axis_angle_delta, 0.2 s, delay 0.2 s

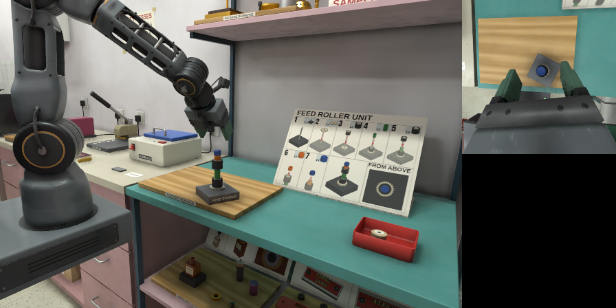R 427 -154 1077, 62 13 -77, 21 -98 1, 70. Base. Camera -189 -694 1208, 77 60 -23, 62 -78 2

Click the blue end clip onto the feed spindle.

position: -5.7 -1.2 4.6; rotation: -0.57 0.80 0.20 0.1
base: 0.0 0.0 0.0
